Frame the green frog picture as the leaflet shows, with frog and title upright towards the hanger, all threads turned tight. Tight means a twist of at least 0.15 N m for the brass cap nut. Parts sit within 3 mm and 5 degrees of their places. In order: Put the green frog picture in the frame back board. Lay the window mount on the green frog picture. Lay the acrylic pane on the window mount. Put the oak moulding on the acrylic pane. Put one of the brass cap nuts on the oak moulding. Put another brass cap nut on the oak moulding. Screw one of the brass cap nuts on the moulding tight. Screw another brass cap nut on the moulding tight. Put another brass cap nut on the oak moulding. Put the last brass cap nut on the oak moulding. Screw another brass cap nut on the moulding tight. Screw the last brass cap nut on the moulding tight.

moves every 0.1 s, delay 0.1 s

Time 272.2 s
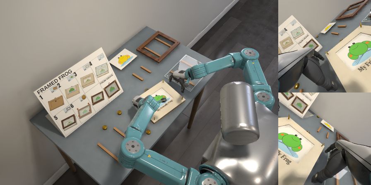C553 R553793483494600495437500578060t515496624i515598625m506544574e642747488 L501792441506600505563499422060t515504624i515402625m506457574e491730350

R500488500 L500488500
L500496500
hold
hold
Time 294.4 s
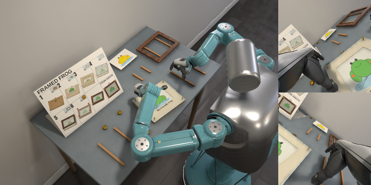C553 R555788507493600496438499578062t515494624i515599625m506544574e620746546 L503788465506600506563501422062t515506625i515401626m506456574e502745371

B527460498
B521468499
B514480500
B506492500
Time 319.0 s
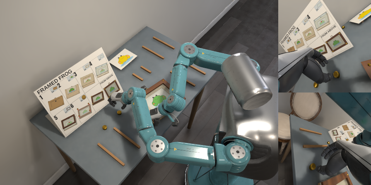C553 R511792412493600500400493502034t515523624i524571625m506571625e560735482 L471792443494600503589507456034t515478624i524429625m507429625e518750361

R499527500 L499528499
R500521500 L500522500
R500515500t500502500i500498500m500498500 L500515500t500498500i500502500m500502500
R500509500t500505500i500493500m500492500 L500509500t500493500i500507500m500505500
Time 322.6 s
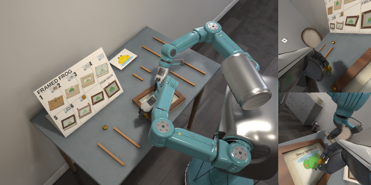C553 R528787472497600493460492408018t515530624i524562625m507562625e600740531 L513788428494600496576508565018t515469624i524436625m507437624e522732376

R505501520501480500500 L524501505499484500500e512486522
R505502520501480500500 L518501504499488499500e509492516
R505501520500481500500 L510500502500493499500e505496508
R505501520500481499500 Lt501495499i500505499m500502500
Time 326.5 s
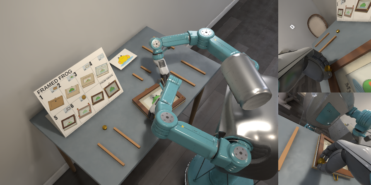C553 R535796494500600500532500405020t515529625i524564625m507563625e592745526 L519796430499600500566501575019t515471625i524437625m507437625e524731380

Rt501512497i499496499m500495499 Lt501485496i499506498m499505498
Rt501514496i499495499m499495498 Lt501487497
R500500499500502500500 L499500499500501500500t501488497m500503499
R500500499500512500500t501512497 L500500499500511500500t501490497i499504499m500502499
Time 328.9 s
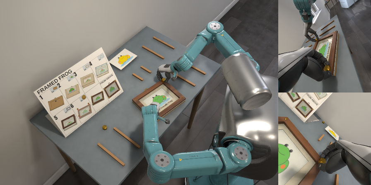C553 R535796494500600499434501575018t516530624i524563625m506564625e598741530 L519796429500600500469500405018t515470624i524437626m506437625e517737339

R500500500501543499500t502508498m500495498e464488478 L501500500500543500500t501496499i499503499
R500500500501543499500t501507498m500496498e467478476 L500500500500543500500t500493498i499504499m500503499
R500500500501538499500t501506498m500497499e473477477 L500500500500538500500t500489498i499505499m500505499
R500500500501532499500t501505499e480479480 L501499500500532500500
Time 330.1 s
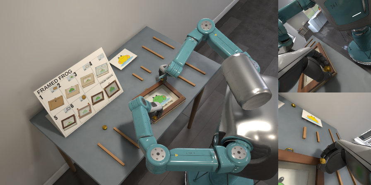C553 R535796494500600500457500590028t516526625i524569625m506569625e591726524 L519796429500600499443499418028t515475625i524432625m506431625e517740343

R500499501500461500500 L500499500501460500500
R500500501500464500500t499498500i500501500 L500500500500463500500m501499500e505472488
R500500500500466500500 L500500500500465500500i500499500e506464497
R500500500499467500500 L500500500500467500500
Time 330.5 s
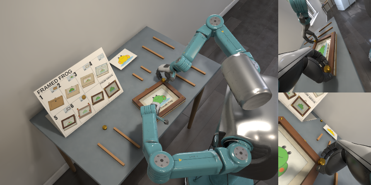C553 R535796494501600500419500559034t515523625i524571625m506571625e605728531 L519796429499600499489499401033t515478625i524429625m506429625e519728337

R500500501499467500500 L501500499500468499500e502491501
R500500501500465500500 L500500500500465499500e498508501
R500500500500461500500 L499500500501460500500
R500501500499460500500 L499499501501459501500
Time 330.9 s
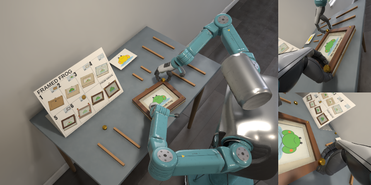C553 R535796494501600500401501511034t515522625i524571625m506571625e616730535 L520796429501600499539498408034t515478625i524429625m507429625e519727338

R500500501499463500500 L499499502501461501500
R500500501500464500500 L499500501500463501500e498498529
R500500500500464500500 L500500500500464500500
R500500500500464501500e492515500 L500500500500464500500
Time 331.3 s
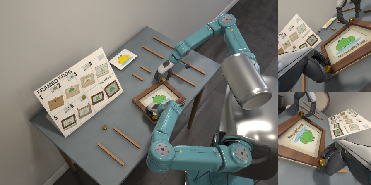C553 R535796494501600500413501450034t515522625i524571625m506571625e618731536 L519796429500600500587500450034t515478625i524429625m507429625e518727350

R499500500500462501500 L500501500500462500500
R500501500500459500500 L500500500499460500500e505497540
R500500499500457500500 L500500500499458500500
R500500500500457500500 L500500500500457501500e508501537
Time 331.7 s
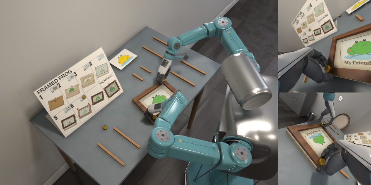C553 R535796494500600501449501414034t515522625i524571625m506571625e610737535 L519796429501600500600499499034t515478625i524429625m507429625e520727365

R500500500500457500500 L501500500500458500500
R500500499500458500500t500504500i500498500m500498500 L500500500500459500500t500497499i500501500m500501500e510500531
R500500499500463500500t500507500i500495500m500495500 L500501500500463500500t500494499i500504500m500505500e512492528
R500500500501469500500t500507499m500495500 L500499500500469500500t500495500e511491522
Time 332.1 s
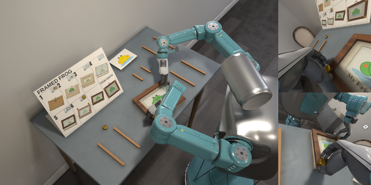C553 R535796494500600500510500400031t515524625i524570625m506570625e596740529 L519796429500600500581499558032t515476624i524429625m507430625e524727378

R500501500501481500500t500506500i500495500m500495500 L501499500500481500500i500504500m500505500
Rt500502499i500499500m500499500 L500501500t500497500i500504500m500504500
Rt500507498i499499499m500498499 L499502500t500496500i500504500m500503500
Rt501512497i499497499m500497498 Lt500497499i499500500m500500499
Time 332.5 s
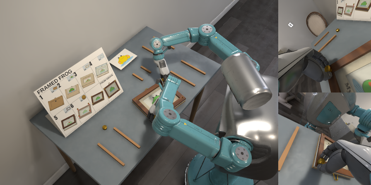C553 R535796494500600500532500405023t515528625i524565625m506565625e592740526 L519796429500600500565500576022t515472624i524435625m507436625e525726381

Rt501516495i499494498m500495497 Lt501492498i499501499m500502499
Lt501490497i499502499m500503499
R500500499t501515496i500495499m500495499 Lt501493498i500502499m500502499
Rt500514496 Lt500493498m499503499
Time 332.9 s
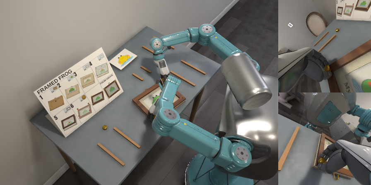C553 R535796494500600500532500405017t516531624i524564625m507564624e592740526 L519796429500600500566500575019t515470624i523436624m506436624e525726381

L500500500500501500500t500491498i500503500m499504499
R500500499500509500500 L500499500500509500500t501490497i500503499
R500500499500521500500m499495498 L500499499500521500500t501489497m500504498
R500500499500532500500e526496514 L500500499500531500500t501489497i499504499m500505498e495489484
R500500499500539500500t501513496 L499500500500538500500t500488497
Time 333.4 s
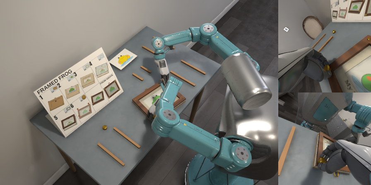C553 R535796494500600501505501400017t515531624i524563625m506563624e598739530 L519796429500600500584500554017t516469624i524436624m506437624e524724377

R500500499500542500500 L499499500500542500500t500487496i499506499m500506498
R499500500500542500500e534493512 L499499500500543500500e493490470
R499500500500542500500 L499500500500542500500t499487496m500507498
R499500500500543501500 L500500500500542500500
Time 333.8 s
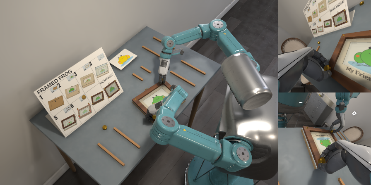C553 R535796494501600501452501412017t515531624i524563625m506563624e612736535 L519796429500600500600500501017t516469624i523437625m506437624e521720364

R499500500499541501500 L500500500500540499500e496496463
R499500500499538500500 L500500500500538499500
R499500500500537500500 L500500500500537500500
R499500500500538500500 L500500500500537500500e500501469
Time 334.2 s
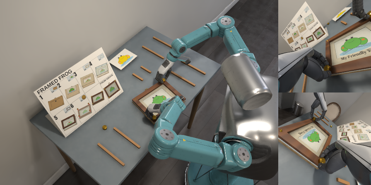C553 R535796494501600500411501455017t515531624i524563625m506563624e619733536 L519796429500600499583500445017t515469624i523437625m506437625e520720349

R499500500500538500500e495502499 L500500500500537499500
R498500500500539500500 L500500500500539499500t500488497i500504499
R498500501500540500500 L501501500500539499500e504490489
R498499501500536500500t503513496 L500500500500535499500
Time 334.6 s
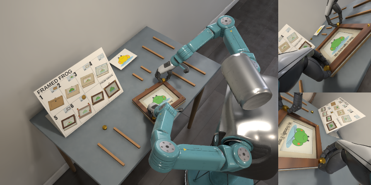C553 R535796494501600499402501517017t514531624i524562625m506563624e615733536 L519796429500600499534499406017t515469624i524437625m506437625e521718340

R498500501501531500500 L500500501500530500500t500489497i499504499e499503496
R499500501501529500500 L500500501501528500500t500490497m500506498e493528490
R499499501501532500500 L500500501500531500500t500490497i499502499m500505498e489549490
R499500501501536499500e466495485 L501500501500536500500t500491497m500504498e490553497
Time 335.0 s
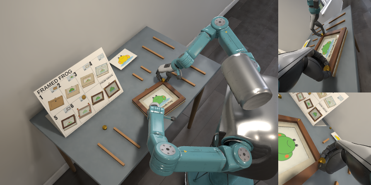C553 R535796494499600499420500559017t515531624i524563625m506564625e605733532 L519796429500600499489499401017t515470624i523438625m506438625e519727337

R500500501500539499500e463491480 L501500500500540499500t500491498i500501500
R500500501500541499500i498495498 L501500500500542500500t500489497
R500500501501543499500 L501500500500543500500t500487496i499504499m500506498
R500500501501543498500e467494475 L501500500499543500500
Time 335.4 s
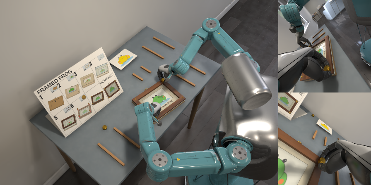C553 R535796494499600499460501592017t515531624i524563625m506563624e590731524 L519796429499600500441500419017t515470624i524437625m506437625e517741344

R500499501501538499500e474485476 L501500501499539500500i499505499
R501499501501532500500t502512497e481487480 L502499501499533500500t500489497i500504499
R501499501500521500500t501505498i500498499m500498499 L502499500499521500500t500495499i500502499m500503499
R500498500t500499500i500501500m500501500 Lt499500500i500499500m500499500
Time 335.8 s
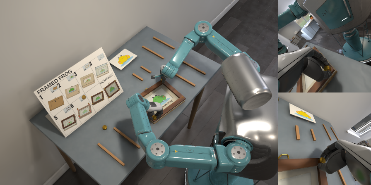C553 R534796494500600500514500599017t516531624i523564624m506563624e581727516 L519796430500600500408500462017t516470624i524438625m506437625e517743357

R500498500500493500500 L501498499499493500500t500501500
R501498500500480500500t500499500i500502500m500502500 L500498500500481500500t500501500i500498500m500498500
R501499500500469500500t500498500i500502500m500502500e516493513 L500499500500470501500t500501500i500497500m500498500e499494471
R500500500500462500500t500497500i500504500m500504500 L500500499500462500500t500503500i500496500m500496500
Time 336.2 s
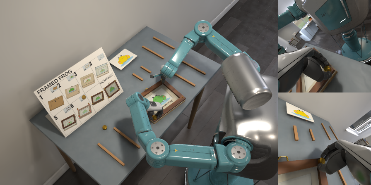C553 R535796494500600500488500599022t516529624i523566624m506566624e585725519 L519796430499600500420499440022t515472624i523435625m506435625e516742350

R500500500500458500500t499494500i500505500m500505500 L500500499500458500500t500506500i500494500m500494500
R500500500500458500500e532498521 L500500500500458500500t500505500e504480469
R500500500500460500500i500502501m501503501 L500500500501460500500
R501500500500464500500 L500500500501463500500e505472488
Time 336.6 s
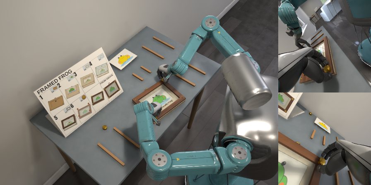C553 R534796494500600500438500578032t515523624i523571625m506570624e598725528 L519796429499600499463499407033t515477624i523430625m506429625e518735338

R501500500499466500500 L500500500500466500500
R500500500499468500500 L500499500500468500500e506468503
R500500501500469500500 L501499500500469499500e506470507
R500500500500468500500 L501500500500467499500
